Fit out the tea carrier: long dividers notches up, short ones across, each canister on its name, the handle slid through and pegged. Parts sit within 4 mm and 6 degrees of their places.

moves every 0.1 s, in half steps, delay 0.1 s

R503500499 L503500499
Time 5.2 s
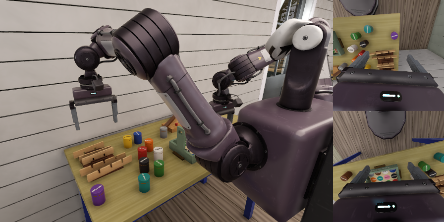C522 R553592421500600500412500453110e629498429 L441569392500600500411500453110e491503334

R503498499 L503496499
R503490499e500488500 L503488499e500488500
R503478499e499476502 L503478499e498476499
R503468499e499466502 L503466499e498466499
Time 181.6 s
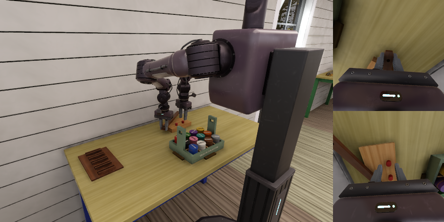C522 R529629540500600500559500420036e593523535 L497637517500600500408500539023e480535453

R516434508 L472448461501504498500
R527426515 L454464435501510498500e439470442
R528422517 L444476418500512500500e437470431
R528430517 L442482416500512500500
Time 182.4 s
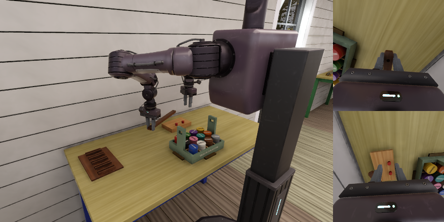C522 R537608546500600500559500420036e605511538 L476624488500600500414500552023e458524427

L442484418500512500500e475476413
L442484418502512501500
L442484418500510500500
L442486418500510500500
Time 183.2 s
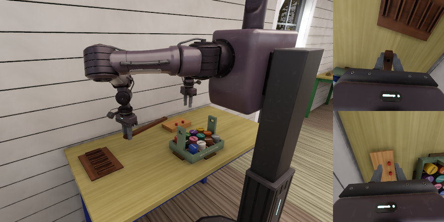C522 R537609546500600500559500420036e605512538 L450617452500600500425500566023e453518387

L457486411500512500500e522494421
L472486406500514500500
R503500499 L495490402500514500500
L517492401500514500500
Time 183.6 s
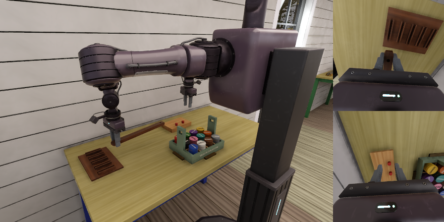C522 R537609546500600500559500420036e605511538 L442614432500600500432500573023e459517368

L539494410500512500500
L551496419500512500500e561514420
L549498435501510498500
L537500454501506498500
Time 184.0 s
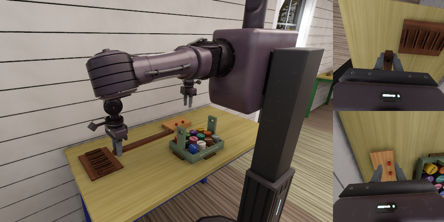C522 R537609546500600500559500420036e605511538 L451613412500600500440500580023e471519349

L520500476
hold
hold
hold
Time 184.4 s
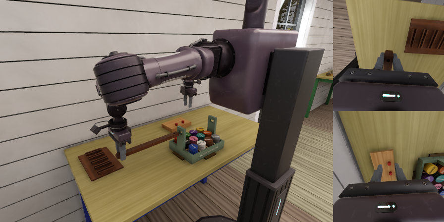C522 R537608546500600500559500420036e605511538 L454613408500600500441500581023e477520343

L509500504
L517498506
L518498509
L515500510
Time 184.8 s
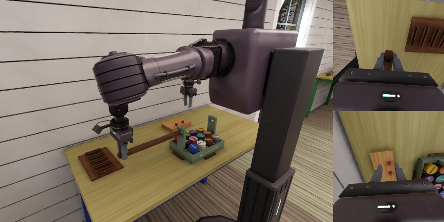C522 R537608546500600500559500420036e605511538 L456613409500600500441500581023e477520343

L515500510
L516500508
hold
hold
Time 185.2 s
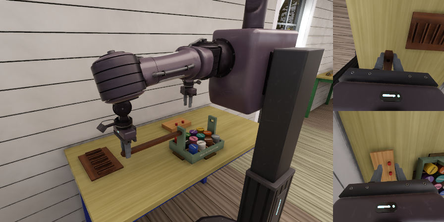C522 R537609546500600500559500420036e605511538 L459613411500600500441500581023e476520344

hold
L515498510
L530498522
L549500534
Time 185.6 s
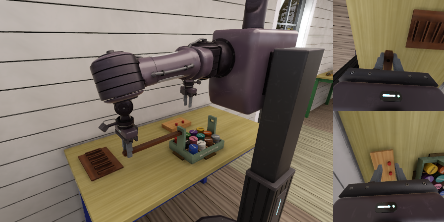C522 R537608546500600500559500420036e605511538 L461613413500600500441500581023e475519345

L566500545
L573500550
L575498550
L575498550
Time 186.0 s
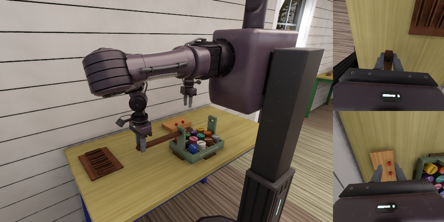C522 R537609546500600500559500420036e605511538 L475613423500600500441500581023e468519353

L575500550
L575500550e458494604
L573500550
L566498545
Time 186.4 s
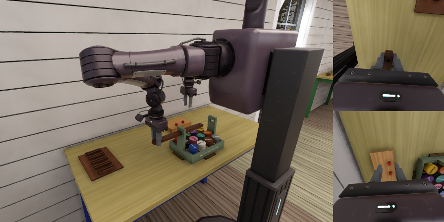C522 R537608546500600500559500420036e605511538 L491613435500600500441500581023e457518373

L560500538
L543500527
L528500517
L519500512
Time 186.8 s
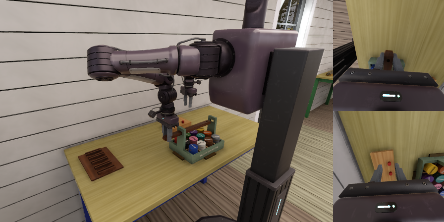C522 R537609546500600500559500420036e605511538 L502613443500600500441500581023e453518394

L517500511
L517498511
L517498511
L511500504
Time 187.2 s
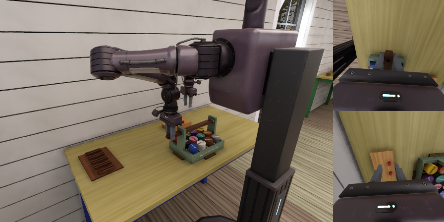C522 R537609546500600500559500420036e605511538 L505613445500600500441500581023e453519400

hold
L503500499
hold
hold
L511500504
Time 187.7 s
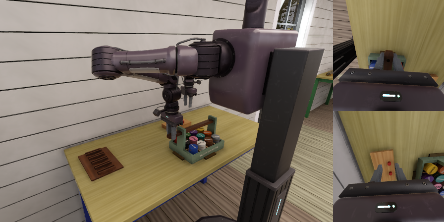C522 R537608546500600500559500420036e605511538 L506613446500600500441500581023e453519403

L519502512
L526502516
L530500518e508498552
Re494494500 L530500518e511486554
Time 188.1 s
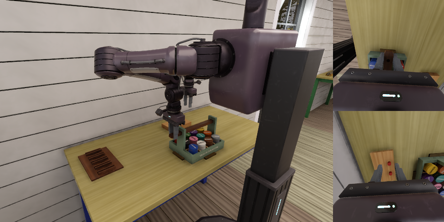C522 R537609546500600500559500420036e605511538 L509613448500600500441500581023e453520408

L526500516e510482553
L517500511
hold
L501500498
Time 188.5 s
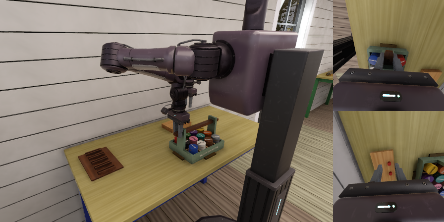C522 R537609546500600500559500420036e605511538 L514613452500600500441500581023e455517418

hold
hold
hold
R496500494
R487504489
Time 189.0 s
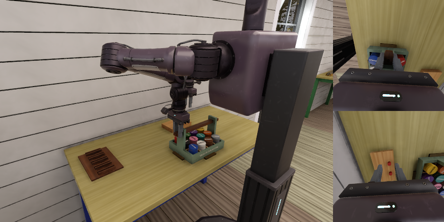C522 R537608546500600500559500420036e605511538 L514613452500600500441500581023e455517418

R480530484e469512497
R477562482
R479576483
R482576485
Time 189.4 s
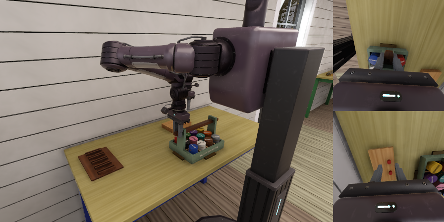C522 R533615543500600500559500420036e600514537 L514613452500600500441500581023e455516419

R489558489
R496542494
R501520498
R503506499
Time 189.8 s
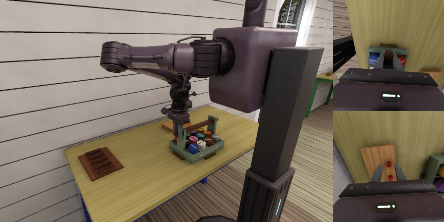C522 R530629541500600500559500420036e594522535 L514613452500600500441500581023e455516419

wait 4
R501500498
hold
hold
hold
R501512496 L503500499500500500513
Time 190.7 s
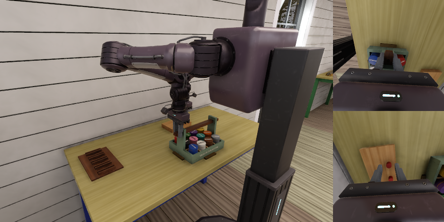C522 R530629541500600500559500420036e594523535 L514613452500600500441500581023e455516419

R500524494501502498500
R500530496
R501528498500500500500
R501518498
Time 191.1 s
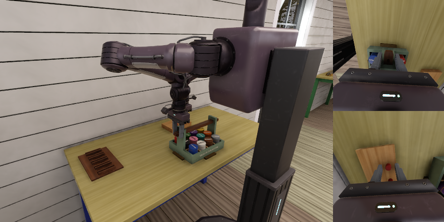C522 R530635540501600500559500419036e593526534 L514613452500600500441500581036e455516419

hold
hold
R503500499500500500464
hold
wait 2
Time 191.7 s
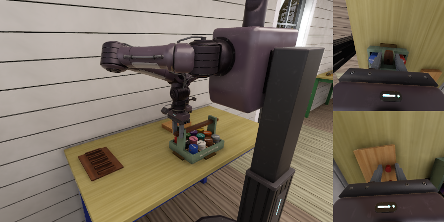C522 R530636540500600500559500419036e592527534 L514613452500600500441500581036e455516419

hold
hold
R501494498 L501496498
R501468498 L501470498
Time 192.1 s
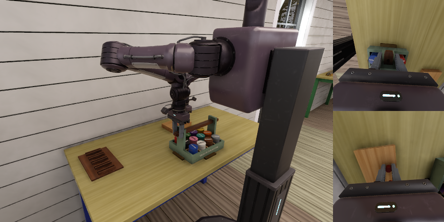C522 R530636540500600500559500419016e592527534 L514613452500600500441500581036e455516419

R504440495e515460510 L501442503e501456496
R520428476e533452515 L496430522e506434502
R539430453e551456518 L489432545e515426512
R553438439e559464514 L485460573e519444529
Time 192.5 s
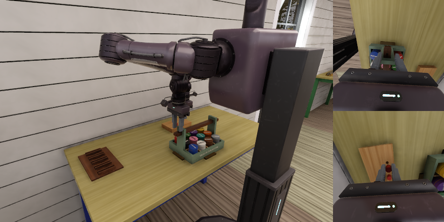C522 R532625538500600500559500419016e596520536 L514602454500600500441500581036e456507418

R561448429e560472512 L479492593e521476545
R560452427e555476508 L476510600e524498554
R561452425e552480505 L476514600
R562452423e546478503 L476512600
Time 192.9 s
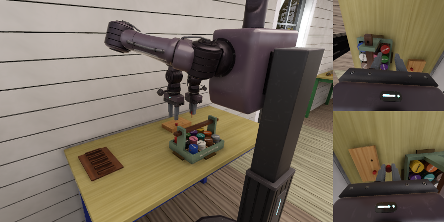C522 R544612524500600500559500419016e610513539 L509598473500600499441501581036e460500427

R562450423e537464499 L476510600
R561450425e529454496 L476512600
R562454423e527460496 L476514600
R561454425e523452492 L475514600
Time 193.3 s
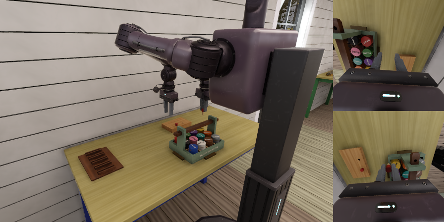C522 R558601507500600500559500419016e618506539 L503601496500600499441501581036e467502439

R560462429500498500500e516458491 L477518592
R542498447e501490498 L484530564
R520530471498500499500e490516505 L492540533e519534524
R506528490 L496530511e503526508
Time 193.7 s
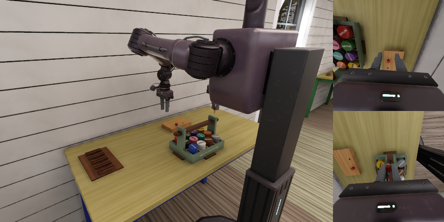C522 R570595494499600501560501420016e621499538 L498605515500600499441501581036e476505452

Le501510503
hold
hold
hold
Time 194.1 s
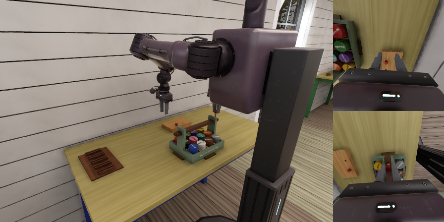C522 R571598492500600500559500420016e621501538 L498609517500600500441500581036e476509453

hold
hold
hold
hold
hold
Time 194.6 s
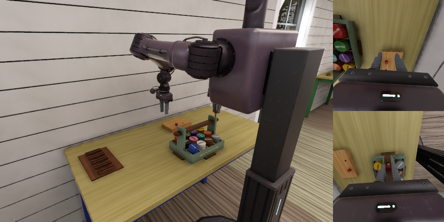C522 R571598492500600500559500420016e621501538 L498609517500600500441500581036e476509453

R499502497
hold
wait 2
R501504498499500504500
R500510500495500507500
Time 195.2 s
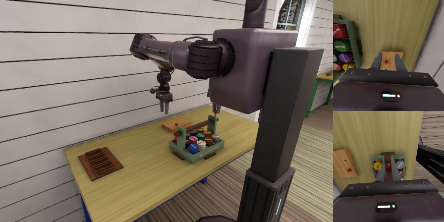C522 R571599492500600500559500420016e620501538 L498609517500600500441500581036e476509453

R500512500495502507500 L501500498
R500510500
R499510497
R499510497
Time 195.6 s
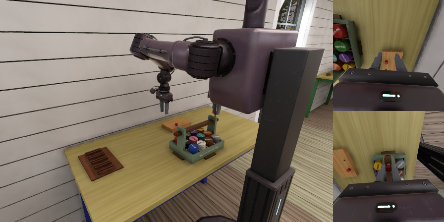C522 R571601493496600497559500419016e625503538 L498609517500600500441500581036e476509453

hold
hold
hold
R501510498
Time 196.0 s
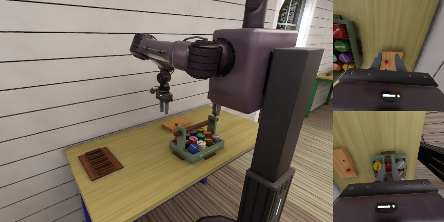C522 R570602493496600497559500419016e624504538 L498609517500600500441500581036e476509453

R501520498
R501522498
R501528498
R501534498
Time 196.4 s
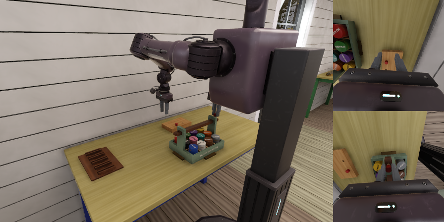C522 R570604493496600497559500419016e624505539 L498609517500600500441500581036e476509453

R501536498
hold
R503518497
hold
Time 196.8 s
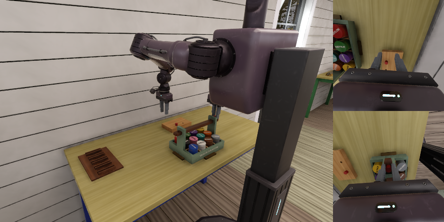C522 R570607493496600497559500419016e623508539 L498609517500600500441500581036e476509453

hold
R501504496
R501496496
R501494498
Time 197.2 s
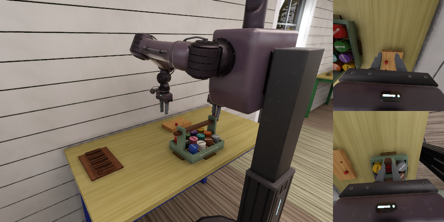C522 R570607493496600497559500419016e623508539 L497609517500600500441500581036e476509453

hold
hold
R501498496
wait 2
L516498508
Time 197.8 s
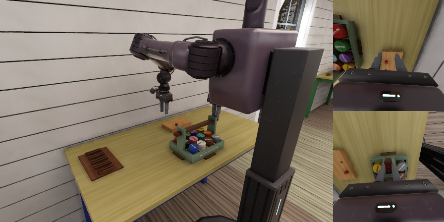C522 R570607493496600497559500419016e623507539 L497609517500600500441500581036e476509453

L534500522
L552524533
L561554541
L565570542
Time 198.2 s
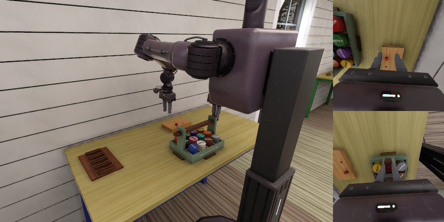C522 R570607493496600497559500419016e623507539 L504610522500600500441500581036e482511458

L560570540
L541564527
L521554512
R501498498 L506530502
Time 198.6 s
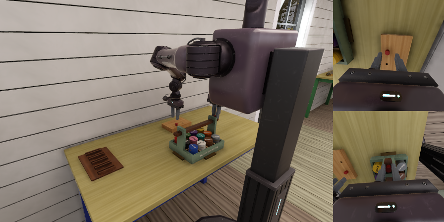C522 R570607493496600497559500419016e623507539 L516626530500600499441501581036e497523467

L501508498
L499500497
hold
hold
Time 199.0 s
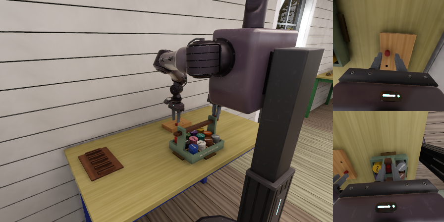C522 R571607493496600497559500419016e623508539 L517630531500600500441500581036e499526467

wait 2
R501502498 L500512494
R501506498 L502524490
L503530493
L501528496
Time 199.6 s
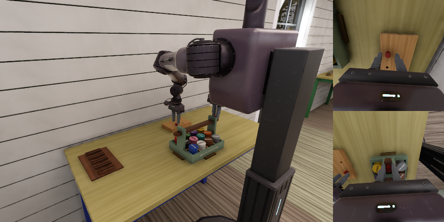C522 R571607493496600497559500419016e623508539 L517632530500600500441500581036e499527467

L501518498
hold
hold
L499500497502500501464
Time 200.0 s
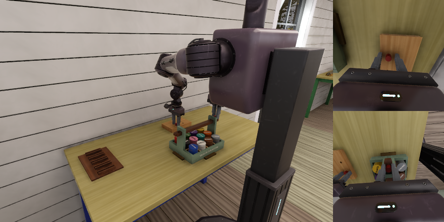C522 R571607493496600497559500419016e623508539 L517636530500600500441500581036e501530467

hold
hold
hold
hold
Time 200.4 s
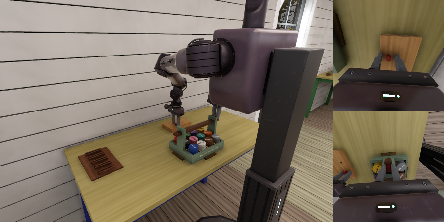C522 R571607493496600497559500419016e623508539 L517636530500600500441500581036e500530467

hold
hold
hold
R501502498500498500510 L501494498
L501470498
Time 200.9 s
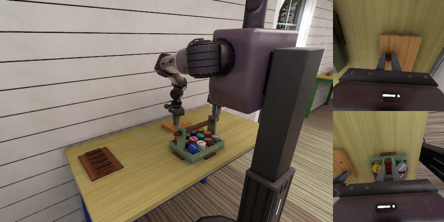C522 R571607493496600497559500419016e623508539 L517636530500600500441500581016e500530467

R501498498 L500446494e477460498
R500474500e506480496 L498432471e456444487
R502452505e522466493 L497430445
R514456535e556472487 L496438421
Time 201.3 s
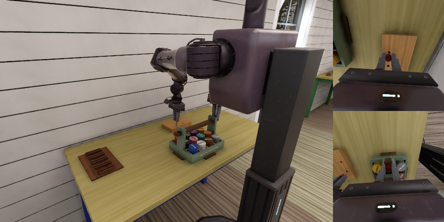C522 R571605493496600497559500420016e624506539 L517626528500600501441499581016e494522465

R528474566503500499500 L497450409
R538494585 L497458407
R538508592501502498500 L495460406
R536512591501502496500 L495458406
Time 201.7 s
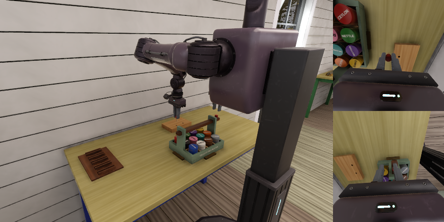C522 R576599506497600498559500419026e640503536 L516614509500600501441499581016e478513455

R537514587503500497500 L496458404
R537514587503500497500 L496458404e458474443
R535518582503500497500e524504488 L495456406e468456445
R522530555 L495458406e473448442
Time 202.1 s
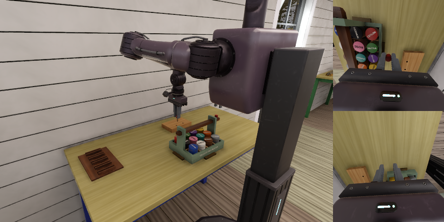C522 R583602526499600499559499419026e652507531 L516604489500600501441499581016e467507441

R511538526 L496458404e474458439
R503526508 L496458404e476472435
L495462406
L497482409
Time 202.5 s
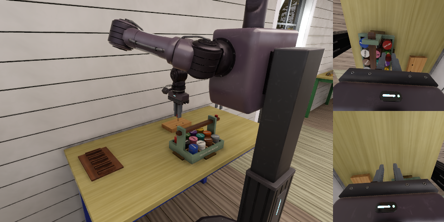C522 R587609535500600499559500419026e653508531 L515594469500600501441499581016e461498427

L497506418
R501500498 L499532448
L499544480498500499500
L500530496
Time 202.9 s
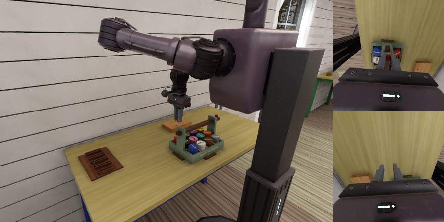C522 R586608535500600500559500419026e653508531 L515595452500600501441499581016e457500416

hold
hold
hold
hold
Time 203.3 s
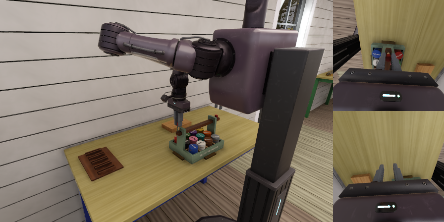C522 R586609535500600500559500419026e653508531 L514598452500600500441500581016e456502417

L500502500
hold
hold
hold
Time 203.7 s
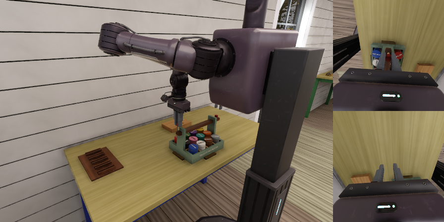C522 R586609535500600500559500419026e653508531 L514599452500600500441500581016e456502417

L501506498
L501510498
L500512500
L500512500
L501512498
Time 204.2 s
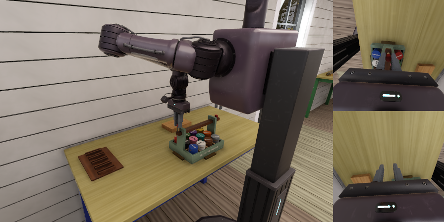C522 R586609535500600500559500419026e653508531 L514600452500600500441500581016e456503418

L501510496e505498508
L501510496e505498508
Le502504505
hold
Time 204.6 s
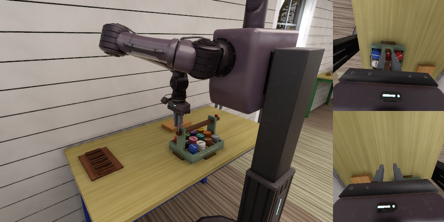C522 R587609535500600500559500419026e653508531 L514601452500600501441499581016e457503418

hold
L501502496
L501494496
L501486498
